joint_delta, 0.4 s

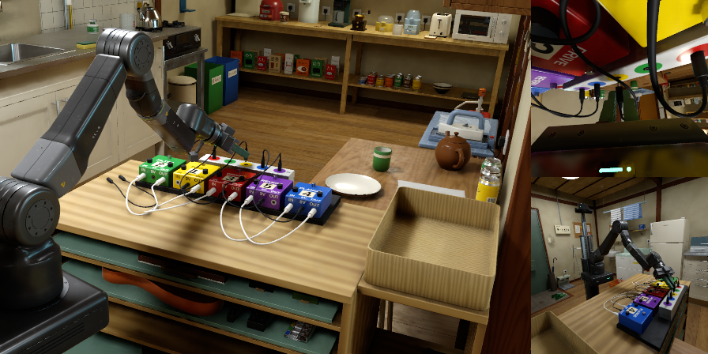R joints -9 60 71 -94 25 -66, 850 42 112, 76 -30 -57, 37 93 0, 11. Torso joints 449. Base. Camera -536 -970 720, 77 52 -37, 57 -82 5

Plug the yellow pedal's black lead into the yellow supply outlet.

R503505502470501528490 B500500500
